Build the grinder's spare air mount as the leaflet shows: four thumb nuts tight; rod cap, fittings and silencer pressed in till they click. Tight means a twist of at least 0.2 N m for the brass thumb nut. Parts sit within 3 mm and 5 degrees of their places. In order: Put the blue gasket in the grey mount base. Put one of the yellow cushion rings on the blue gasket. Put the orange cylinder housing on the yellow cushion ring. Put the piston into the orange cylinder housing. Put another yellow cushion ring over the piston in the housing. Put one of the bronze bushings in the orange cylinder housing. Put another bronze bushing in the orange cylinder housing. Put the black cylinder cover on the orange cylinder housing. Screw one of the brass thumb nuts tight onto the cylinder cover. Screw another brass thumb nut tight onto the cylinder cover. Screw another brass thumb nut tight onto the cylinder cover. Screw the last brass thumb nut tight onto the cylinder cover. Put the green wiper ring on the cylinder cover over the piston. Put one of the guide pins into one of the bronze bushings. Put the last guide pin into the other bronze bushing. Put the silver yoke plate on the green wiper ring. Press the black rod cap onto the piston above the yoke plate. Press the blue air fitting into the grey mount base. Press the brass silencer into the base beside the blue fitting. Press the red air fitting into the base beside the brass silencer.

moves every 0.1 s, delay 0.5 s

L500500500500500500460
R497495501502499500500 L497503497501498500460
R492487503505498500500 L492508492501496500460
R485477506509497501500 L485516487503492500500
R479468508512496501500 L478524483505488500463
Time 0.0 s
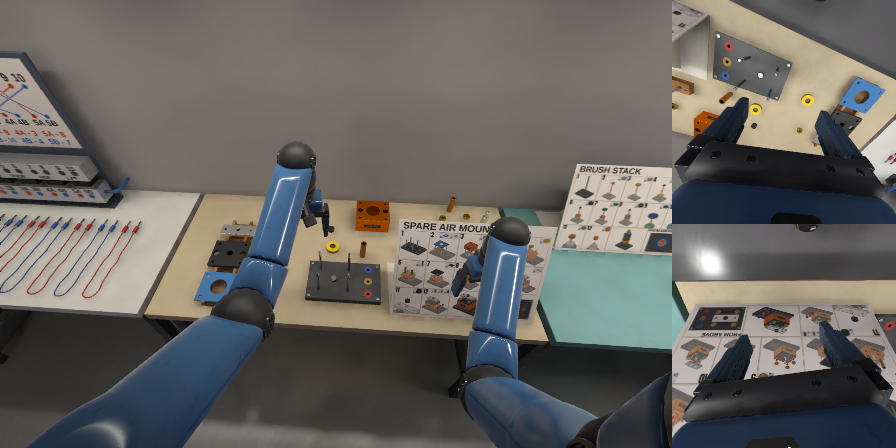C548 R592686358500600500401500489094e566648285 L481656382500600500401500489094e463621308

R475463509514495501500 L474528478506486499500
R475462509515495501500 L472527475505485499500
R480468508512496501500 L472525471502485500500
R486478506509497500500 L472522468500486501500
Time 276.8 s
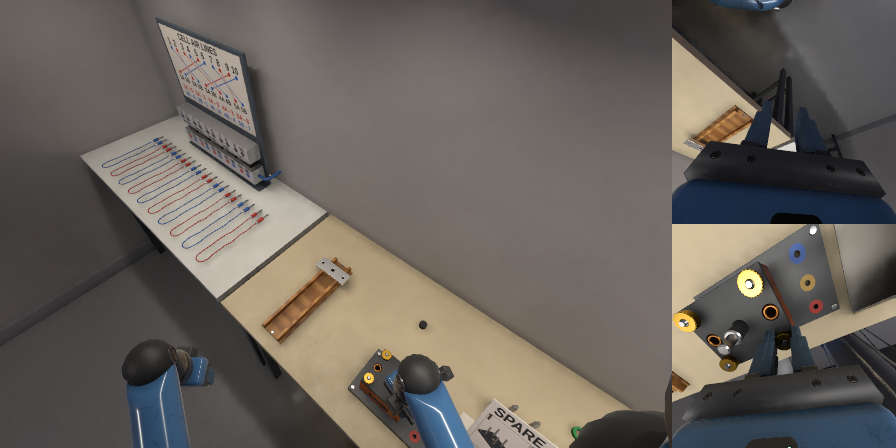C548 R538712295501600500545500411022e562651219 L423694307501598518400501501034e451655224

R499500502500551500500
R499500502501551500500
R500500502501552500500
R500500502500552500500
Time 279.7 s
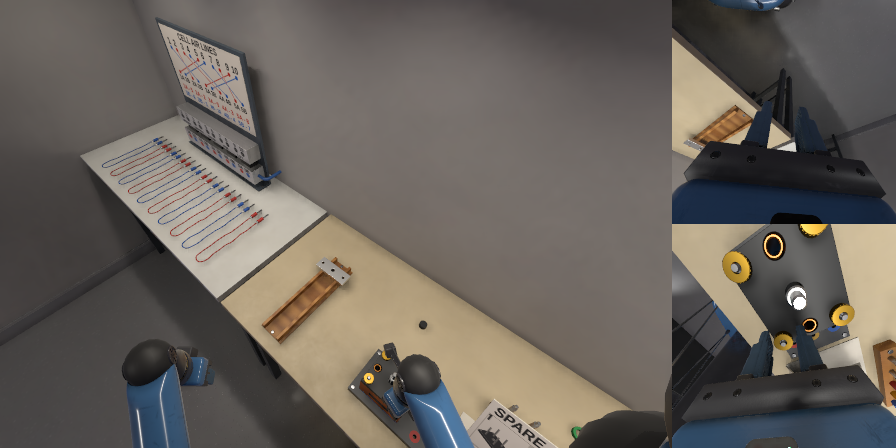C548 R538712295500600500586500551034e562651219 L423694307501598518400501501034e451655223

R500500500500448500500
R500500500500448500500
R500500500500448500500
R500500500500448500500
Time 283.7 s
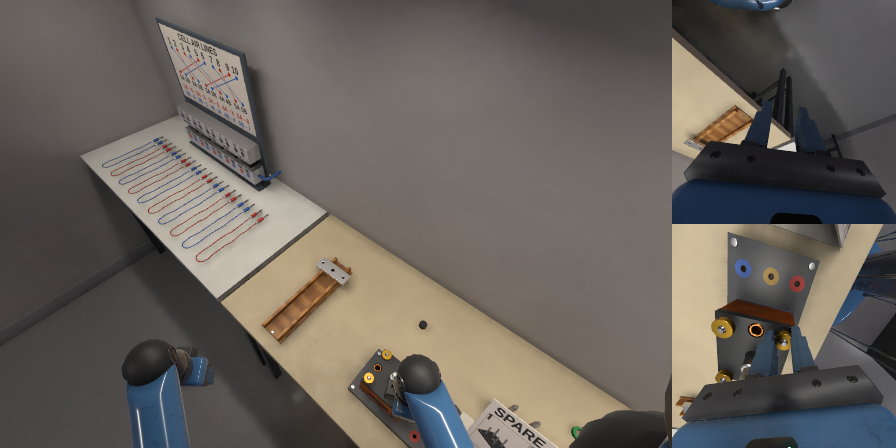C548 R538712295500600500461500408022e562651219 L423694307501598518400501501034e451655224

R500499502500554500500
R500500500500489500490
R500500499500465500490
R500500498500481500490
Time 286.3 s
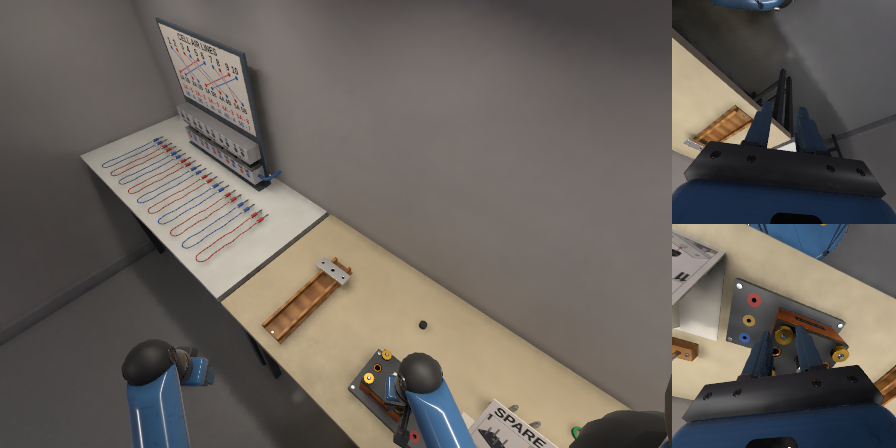C548 R538708295500600500402500517034e562651219 L423694307501598518400501501034e451655223

R548481516502504493500
R549482515501504494500
R550483514501505494500
R550485513502505495500
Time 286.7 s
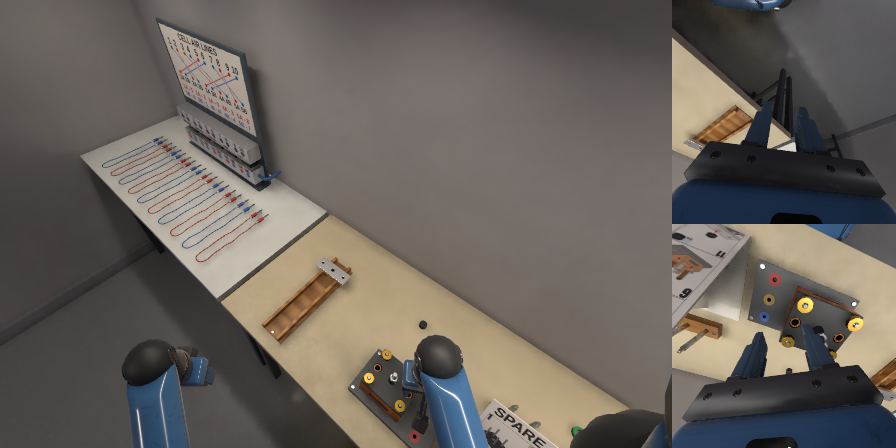C548 R551696300508600501403507521054e556652221 L423694307501598518400501501034e451655224

R550487513502504497500
R551489512501504498500
R551490510501505499500
R551492508501505500500
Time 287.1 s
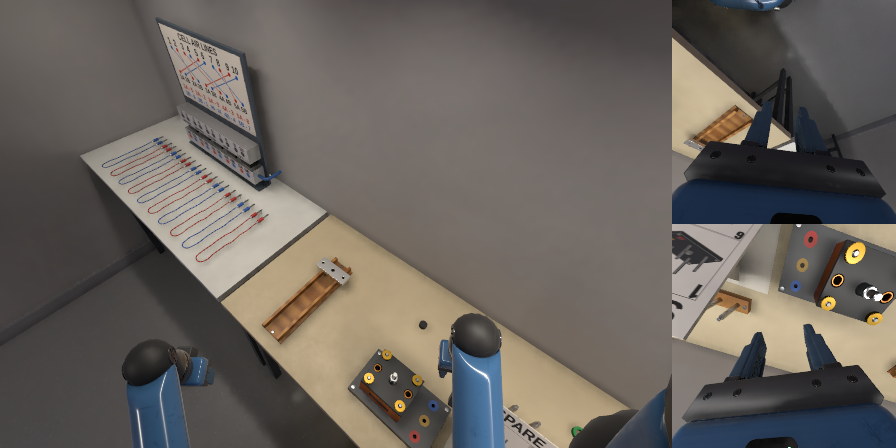C548 R571687307517599503405515527054e550655230 L424694307501598518400501501034e451655223

R552494507501505501500
R552497505501505502500
R551500502500505504500
R551503499500506505500
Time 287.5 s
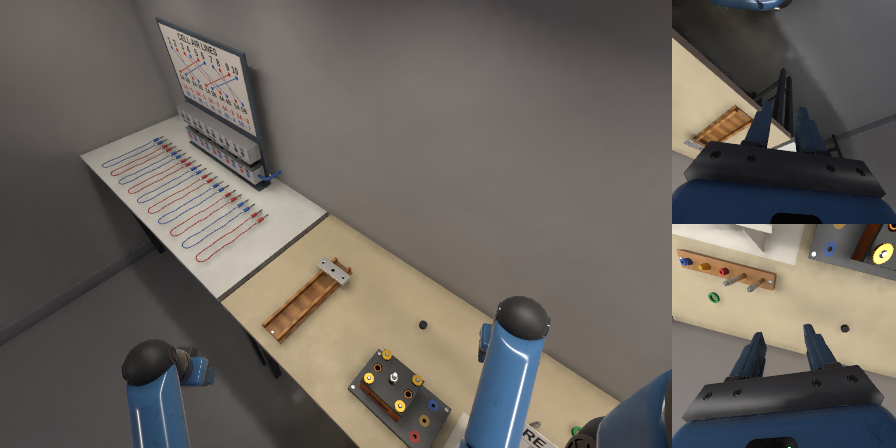C548 R594681312521598504408519534054e550656244 L424694307501598518400501501034e451655223

R550508495499507507500
R547514491498507509500
R543520486497507510500
R538525481496507510500
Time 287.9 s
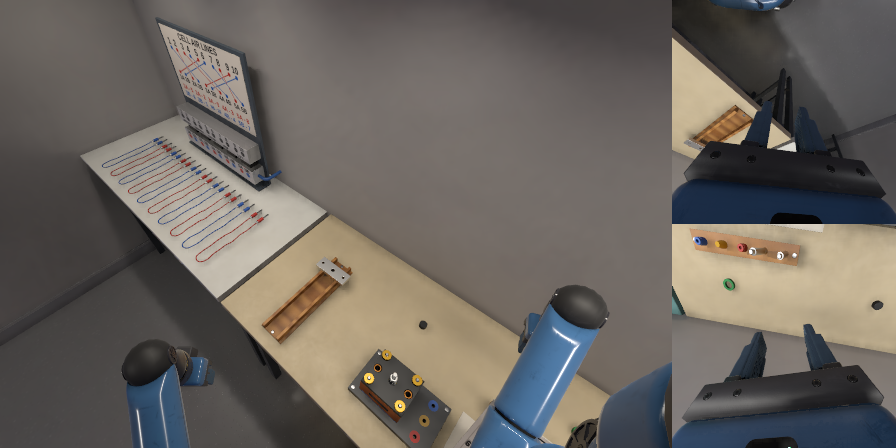C548 R616679315519598504410515541054e559656257 L423694307501598518400501501034e451655223

R531530476495506510500
R524535473493506509500
R516539471493506508500
R510541470493506507500
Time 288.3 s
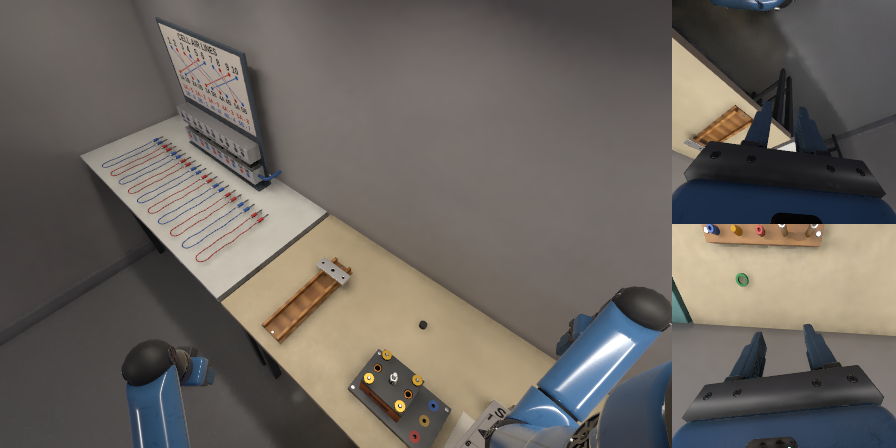C548 R638682313507600501414506550054e574652266 L423694307501598518400501501034e451655223

R505543470493505505500
R500543472493504503500
R497543474493503502500
R496541478494503501500
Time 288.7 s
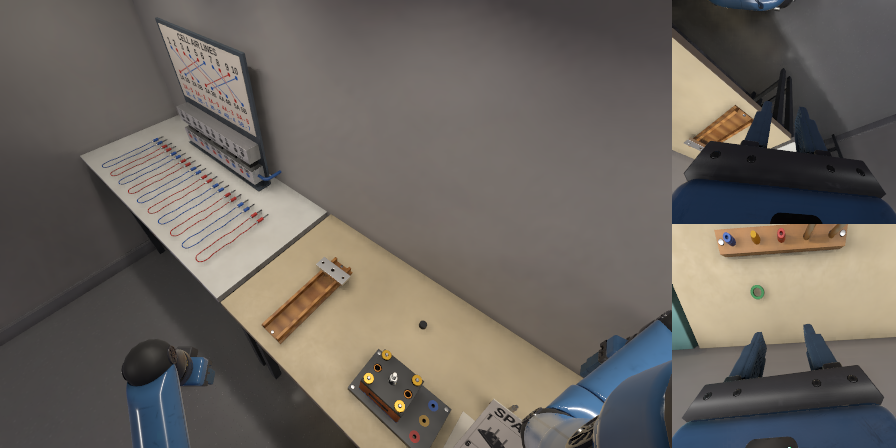C548 R652696303491599493419497558054e587647269 L423694307501598518400501501034e451655223

R496532486
R498522492498501499500
R499511497
hold
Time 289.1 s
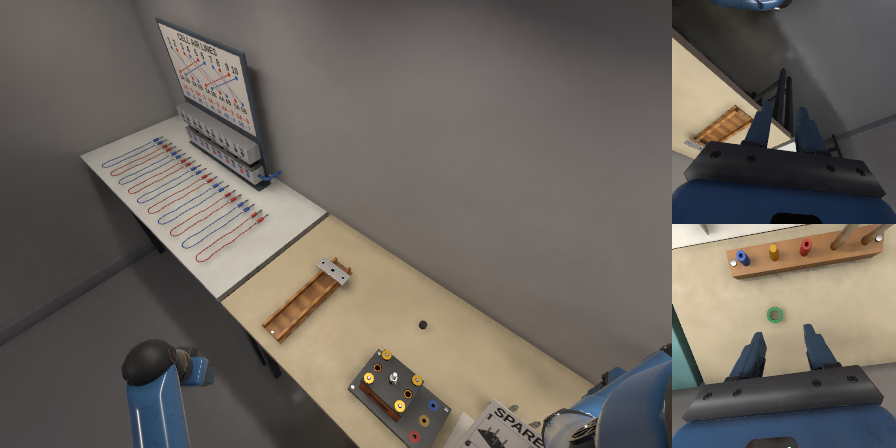C548 R654714290481597484424496565054e593645267 L423694307501598518400501501034e451655223

hold
hold
R499506501
R499511501
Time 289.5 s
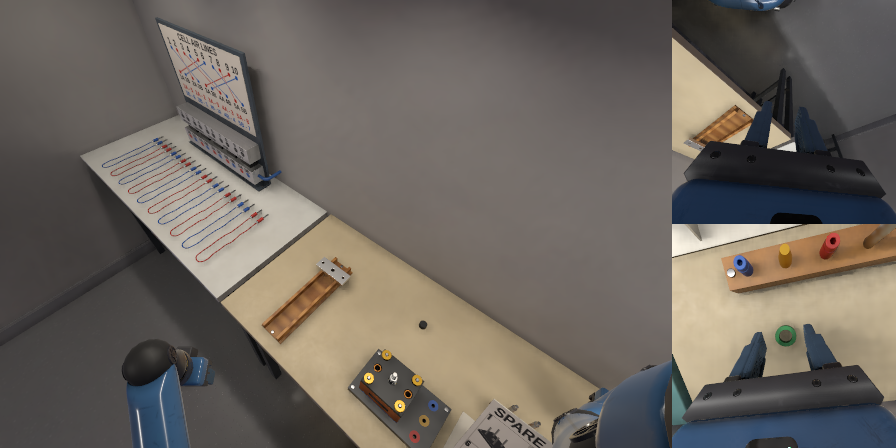C548 R653729283479595478426499567054e596643267 L423694307501598518400501501034e451655223

R499512501
R500511501
R500506500
hold
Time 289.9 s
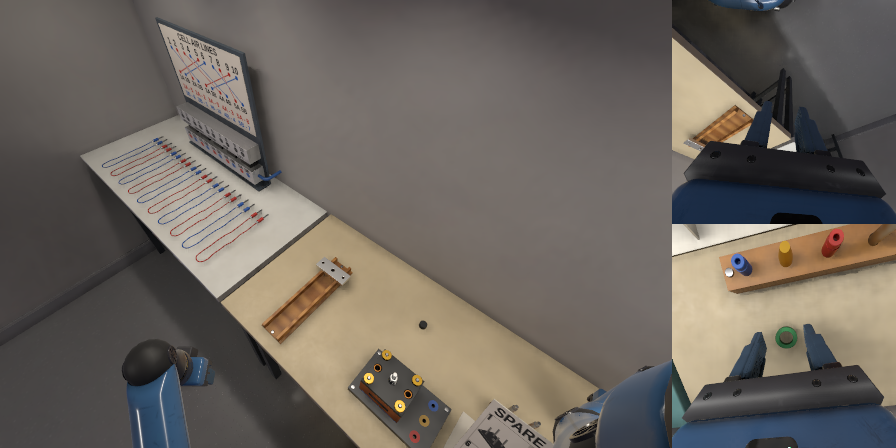C548 R653730283480595478426500567054e596643267 L423694307501598518400501501034e451655223

hold
R500500500501500500460
R500500500501500500460
R500500500500500500460
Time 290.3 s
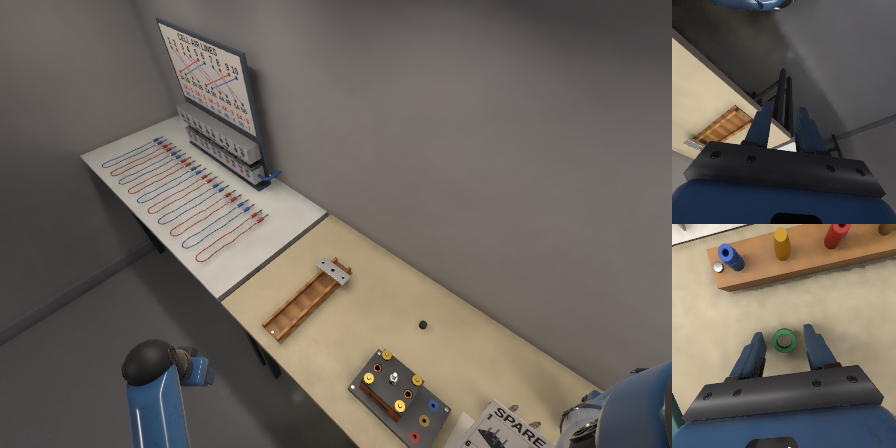C548 R652735283480595478426500567054e599641269 L423694307501598518400501501034e451655223

R500500500500500500460
R500500500500499500463
hold
hold
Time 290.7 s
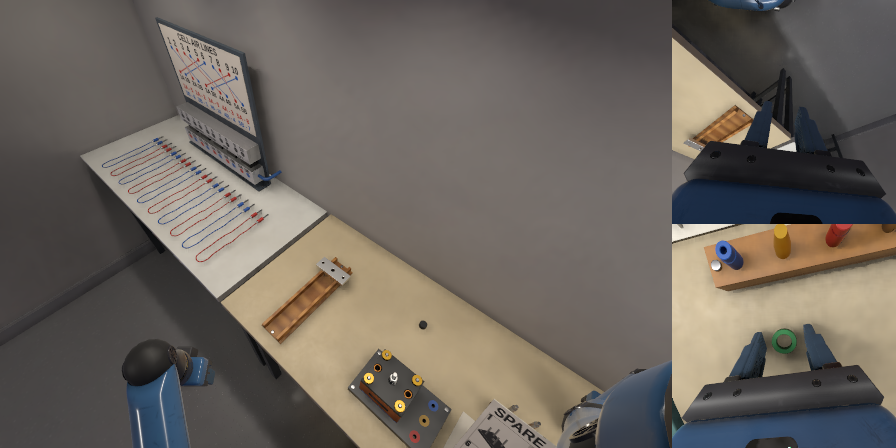C548 R653735283480596478426500567054e600641269 L423694307501598518400501501034e451655223

hold
hold
hold
R500492501500501500500
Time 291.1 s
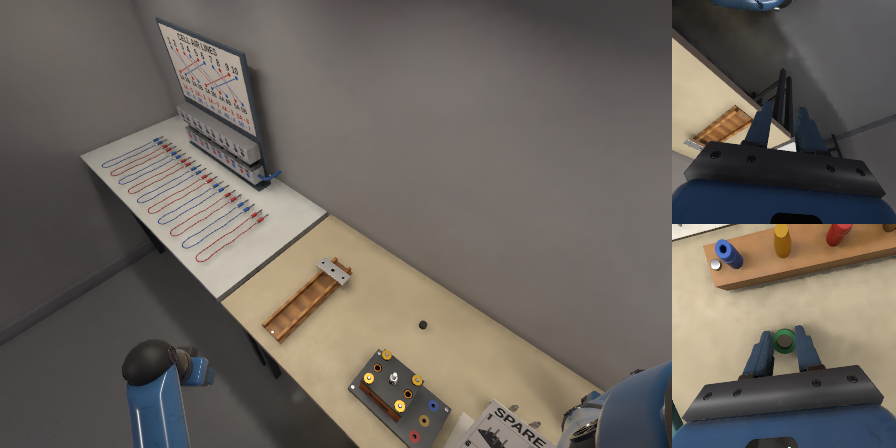C548 R653735283480596478426499567032e599641269 L423694307501598518400501501034e451655223

R501482504
R502473512502503499500
R501466520504505499500
R500460526505506498500
R498458530505508497500
R494458531506509497500
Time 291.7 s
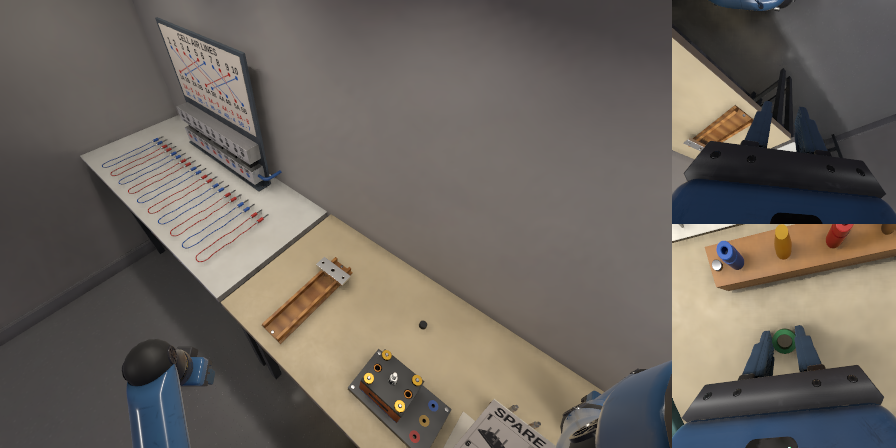C548 R652734283480596478426500567032e598642268 L423694307501598518400501501034e451655223

R490459531507509497500
R486460531508509496500
R482462531508510496500
R477463529508511496500
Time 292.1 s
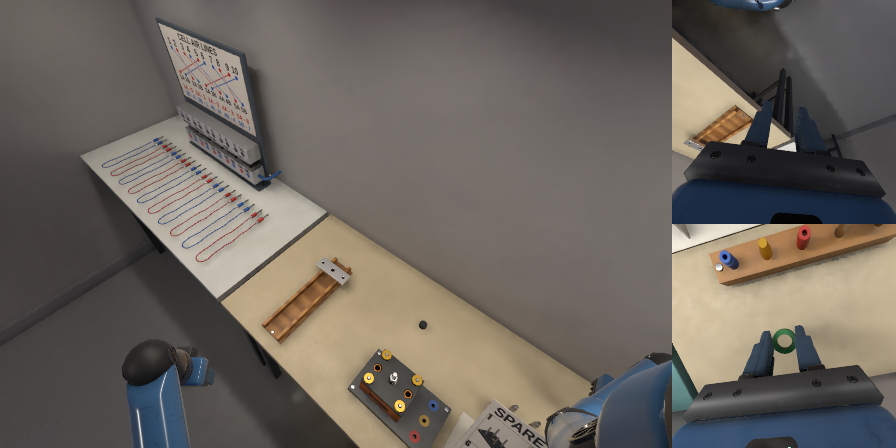C548 R653720292481597485430498572032e593645268 L423694307501598518400501501034e451655223

R471465528509512496500
R466469525509512496500
R462472522508512497500
R458476519507511498500
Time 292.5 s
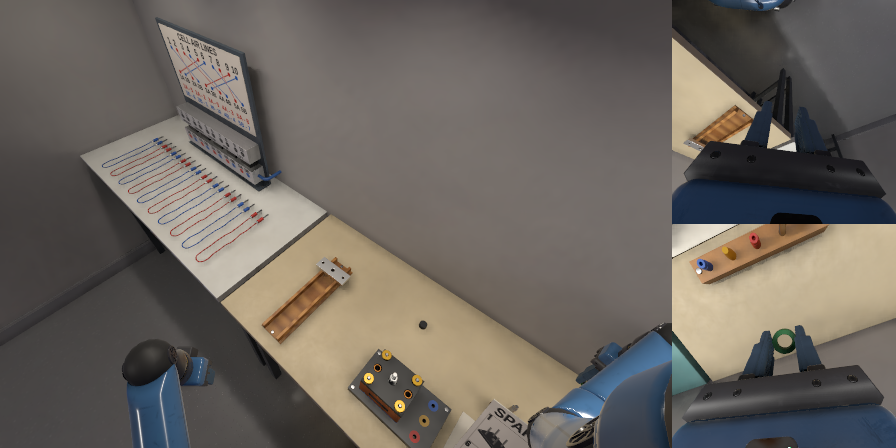C548 R649701305486599497441494580032e587648268 L423694307501598518400501501034e451655223

R455480516507511498500
R452485512506511499500
R450488508505511500500
R449491505504511501500
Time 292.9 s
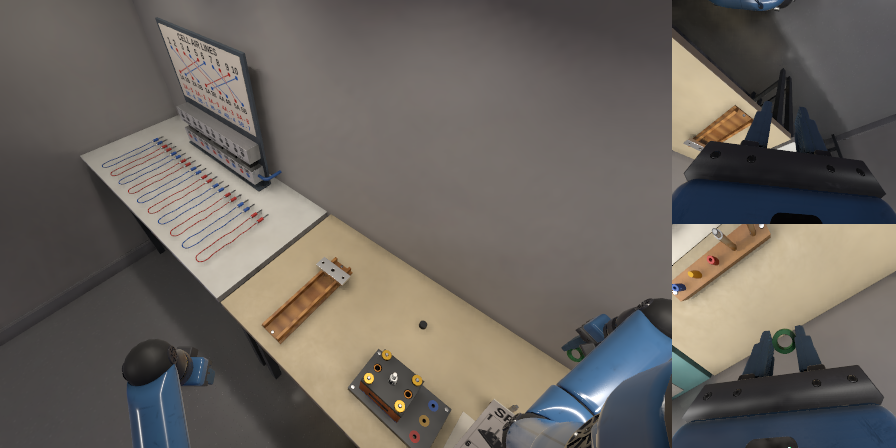C548 R637686317494599511455487588032e578651267 L423694307501598518400501501034e451655223

R449494502503510503500
R448497500502509504500
R448500497501509504500
R448503495500509505500
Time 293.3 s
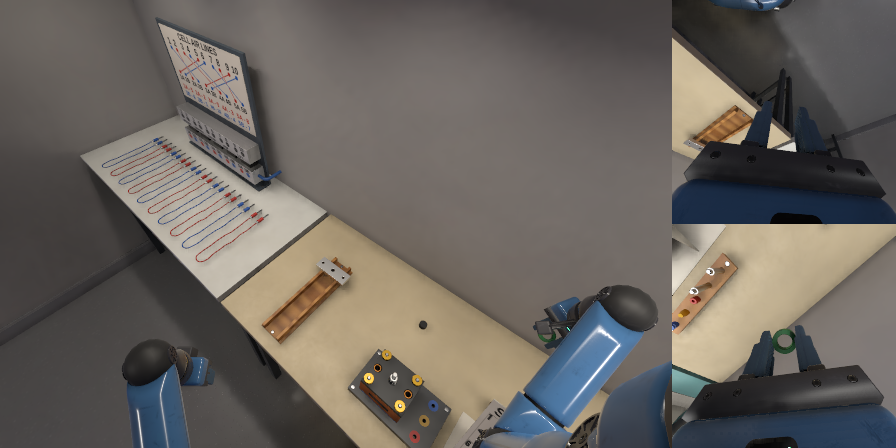C548 R617677324501598521470480593032e565655262 L423694307501598518400501501034e451655223

R447505493499509507500
R447507490497509508500
R448510488496508509500
R448512487495507510500
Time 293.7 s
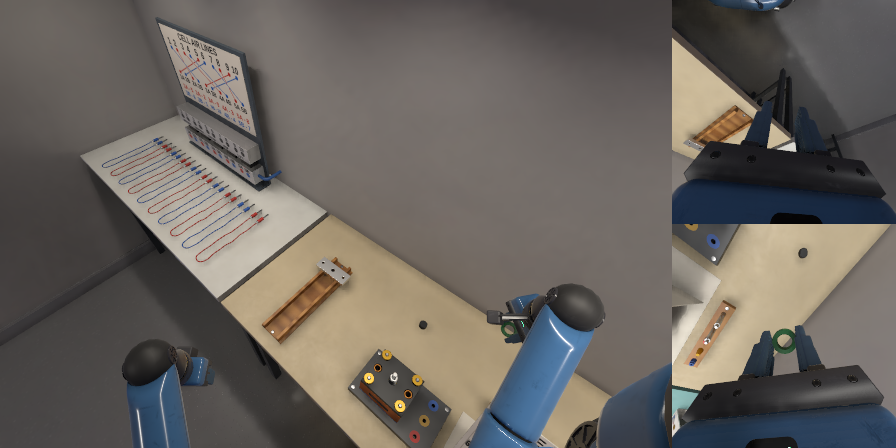C548 R595673325502597526485475596032e555657253 L424694307501598518400501501034e451655223

R449514486494507511500
R450518484492507512500
R452522483491507512500
R459527484491505512500
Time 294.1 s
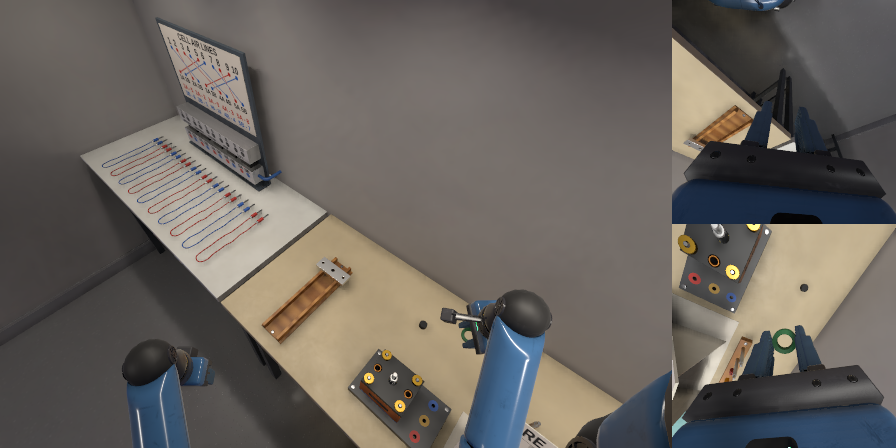C548 R572675322498597524501476597032e550656242 L424694307501598518400501501034e451655223

R467531486492504511500
R481529492495503507500
R493523497
R499513499
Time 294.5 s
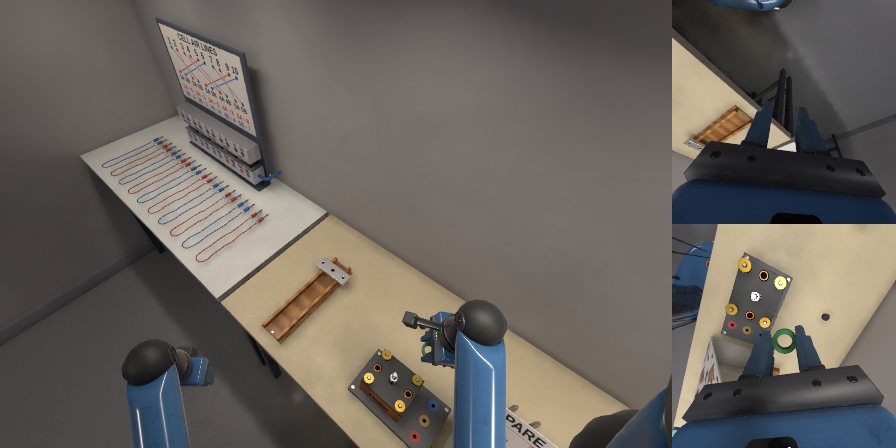C548 R549681316485598515514487598032e551655233 L423694307501598518400501501034e451655223

R500504500
hold
R500500500
hold
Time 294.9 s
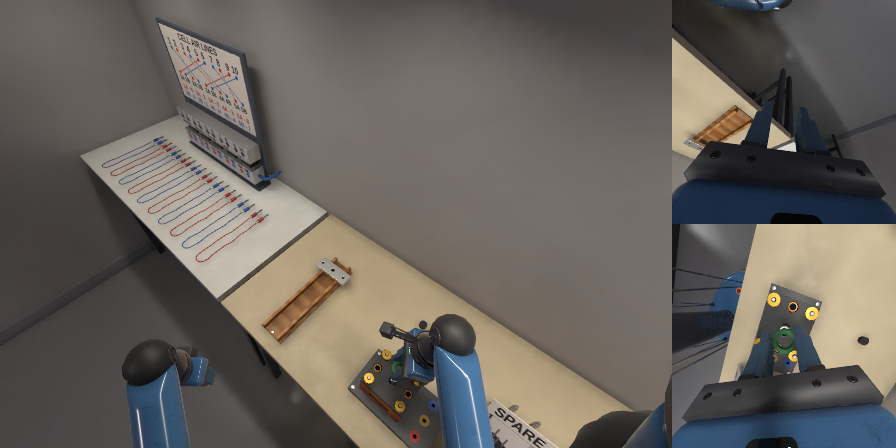C548 R535693310472596506521500598032e553654229 L424694307501598518400501501034e451655223

R500502500
R499504500
R499505500500500501500
R500505500
R500505500
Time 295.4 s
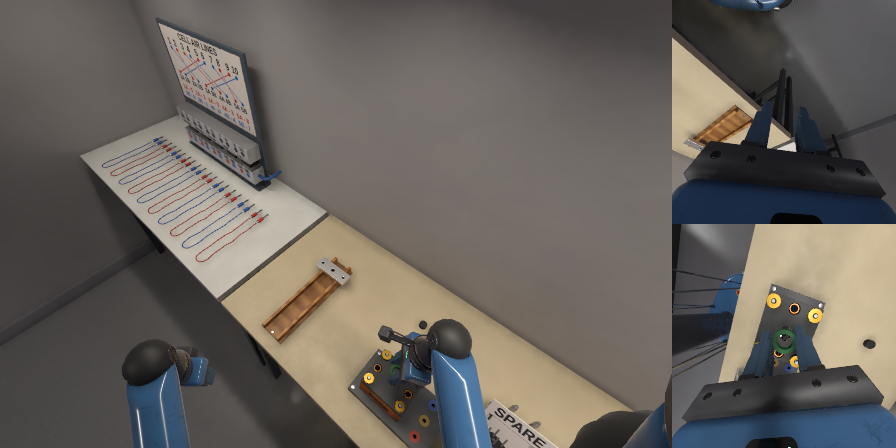C548 R535697310472596506522500598032e553654228 L423694307501598518400501501034e451655223

R500505500
R500505500
R500505500
R500505500
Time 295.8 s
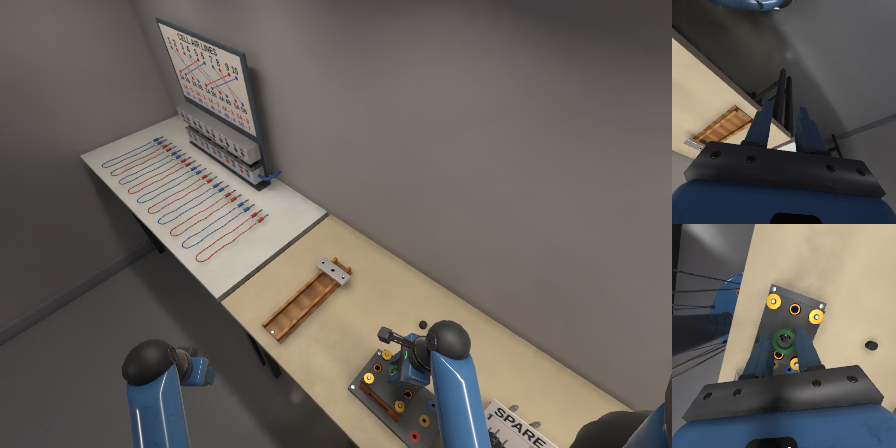C548 R535699310471595506522500598032e553654228 L423694307501598518400501501034e451655223

R500505499
R500505499
R500506500
R500506500
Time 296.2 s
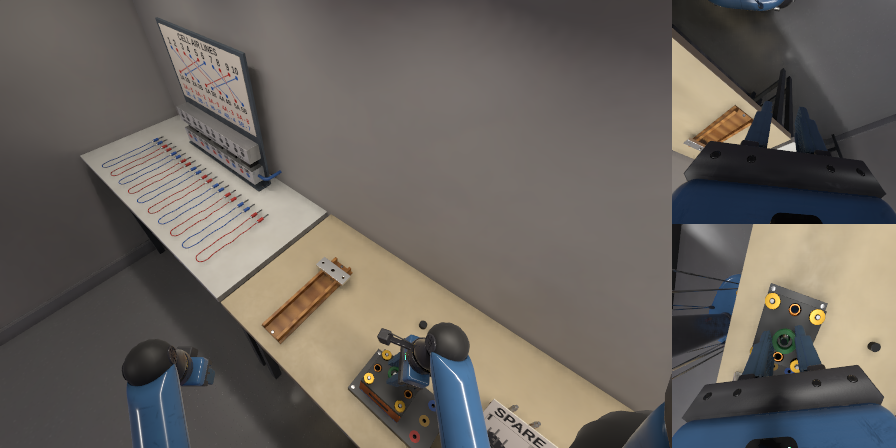C548 R535701310471595506522500598032e553654227 L423694307501598518400501501034e451655223

R500505500
R500505500
R500504500
R500503500
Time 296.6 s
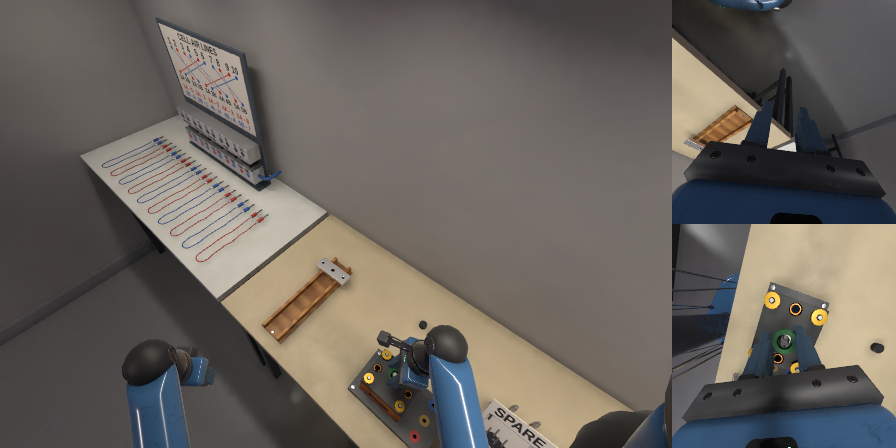C548 R535703310471595506522500598032e553654227 L423694307501598518400501501034e451655223

hold
hold
hold
R500505500
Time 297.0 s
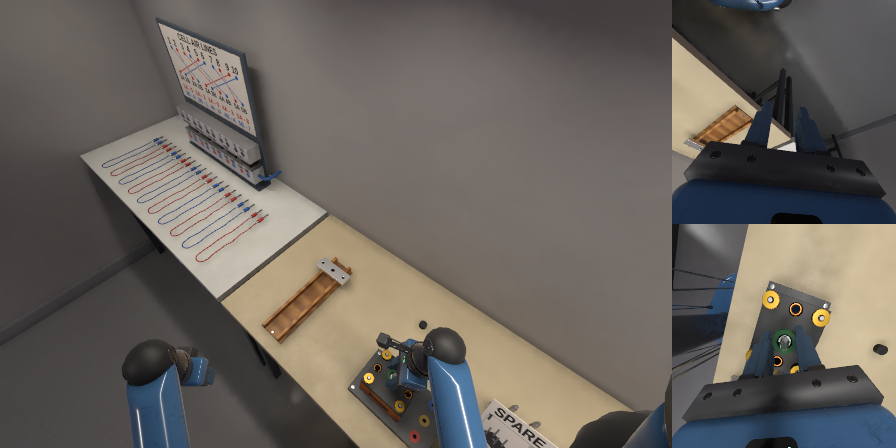C548 R534706310471595506522500598032e553654227 L423694307501598518400501501034e451655223

R500510500
R500511500
R500509500500500500515
R500505500500500500512
hold
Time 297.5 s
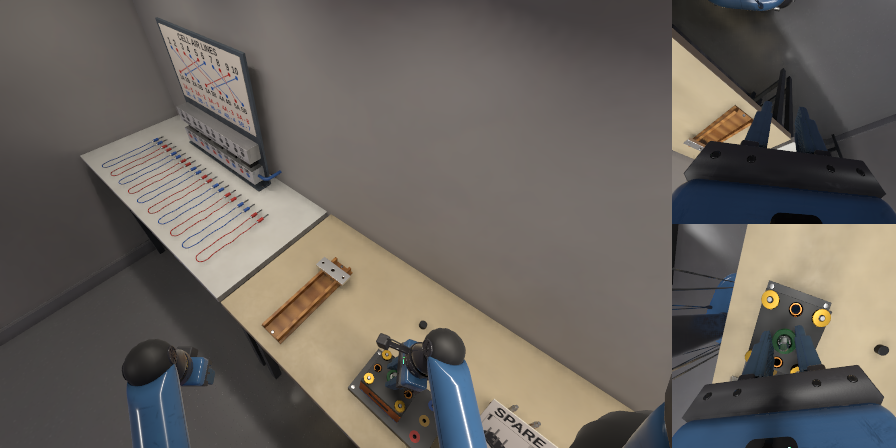C548 R534706310471595506522500598032e553654227 L423694307501598518400501501034e451655223

hold
hold
hold
hold
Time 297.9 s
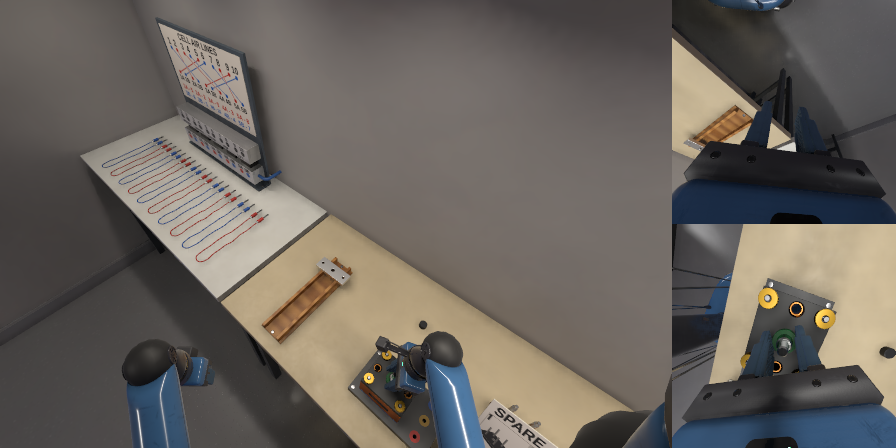C548 R534711310471595506522501598032e553654227 L423694307501598518400501501034e451655223

hold
R500490500
R500479500
R500472500
R499469499
R495471493499500500500
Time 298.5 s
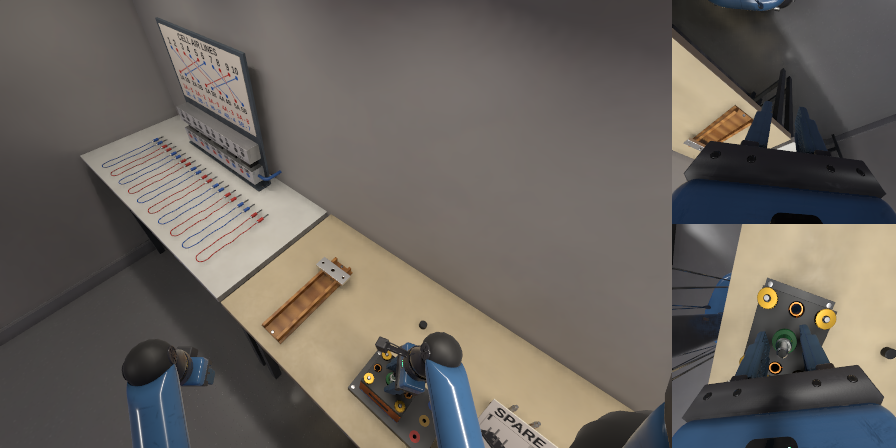C548 R534711310471595506522501598044e553654227 L423694307501598518400501501034e451655223

R491477487498499501500
R490483484497499501500
R491488485497499501500
R494494490
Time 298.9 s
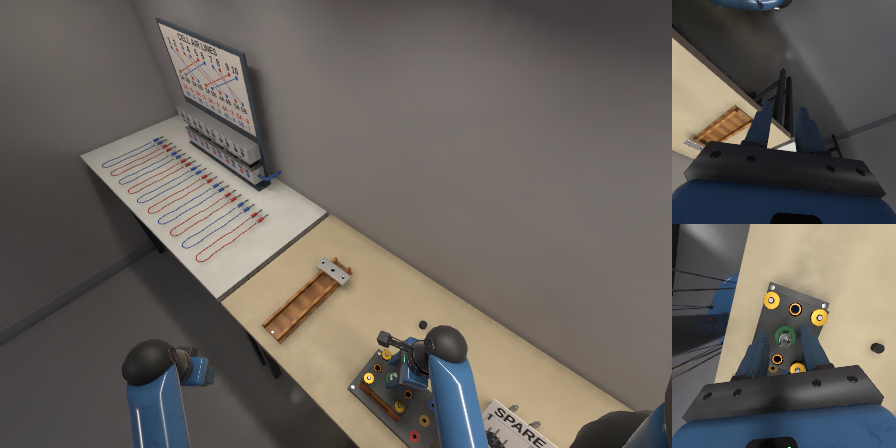C548 R534702310471595506522500598044e553654227 L423694307501598518400501501034e451655223

R498498496499500501500
hold
R500500501
hold
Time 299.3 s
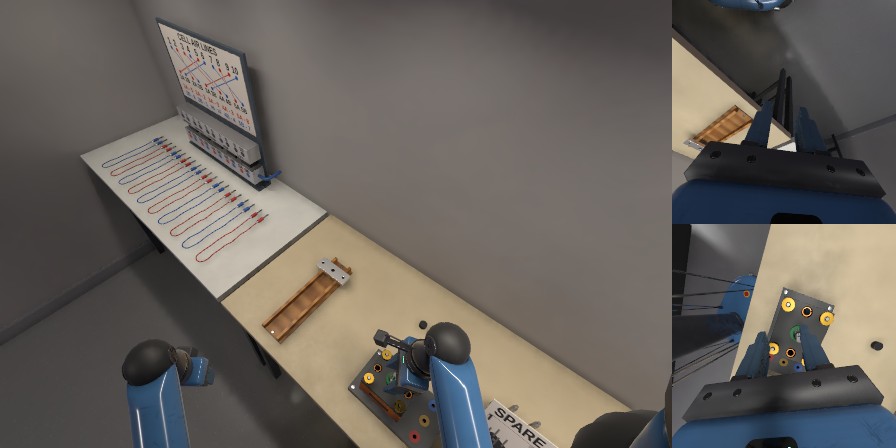C548 R531692305470595503521503598044e554653225 L423694307501598518400501501034e451655223

hold
B500500498
B500502493
B500504486
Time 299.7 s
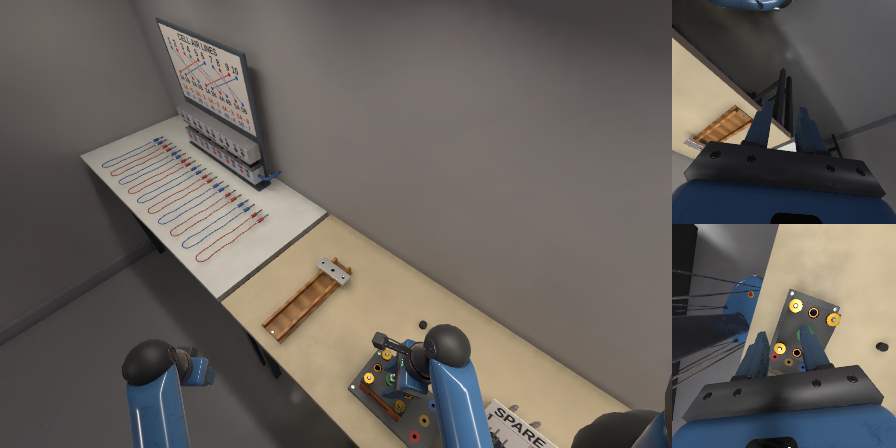C548 R530691303469595502521505598044e555653224 L423694307501598518400501501034e451655223

B501505479
B501506472
B501508465
B501510458
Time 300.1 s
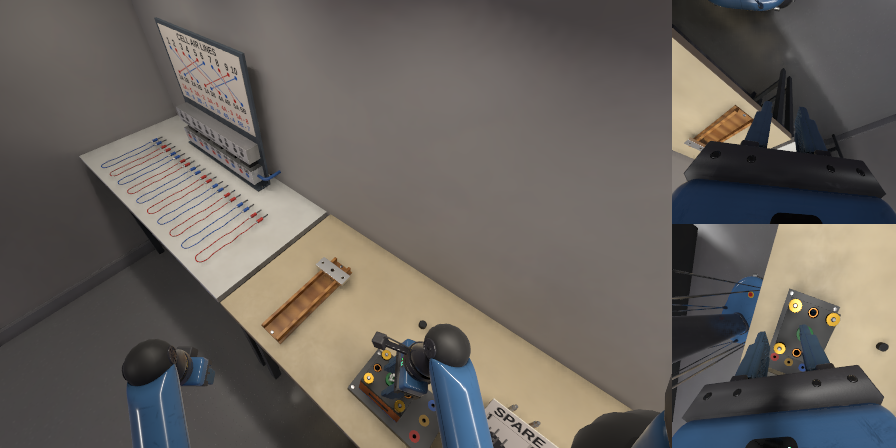C548 R530691303469595502521505598044e555653224 L423694307501598518400501501034e451655223

B502512452
B502513446
B502514441
B502515436
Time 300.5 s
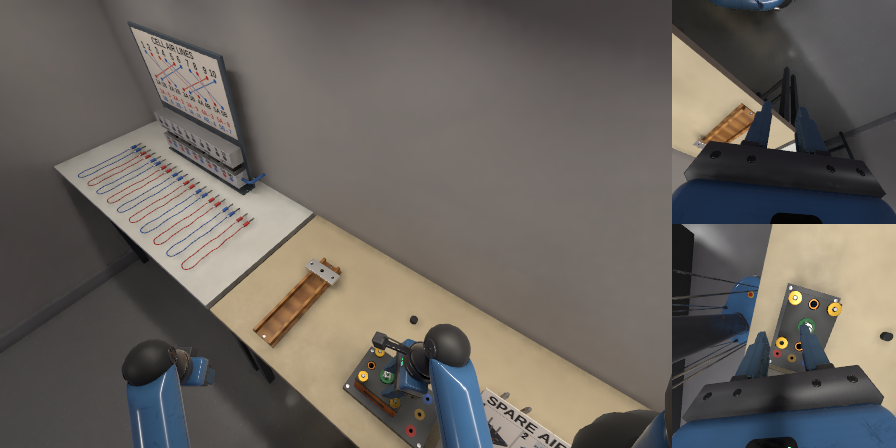C548 R530691303469595502521505598044e555653225 L423694307501598518400501501034e451655223

B503516431
B503517428
B503517425
B503518421
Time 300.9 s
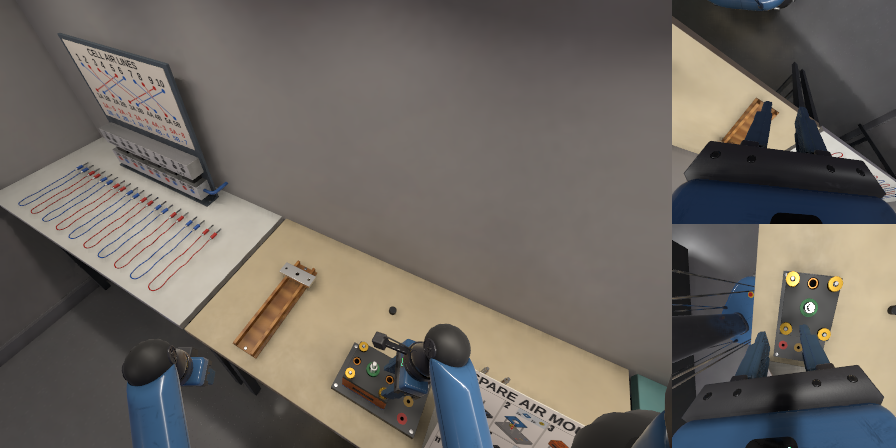C548 R530691303469595502521505598044e555653226 L423694307501598518400501501034e452655222

B503519420
B503519418
B504519418
B504519418
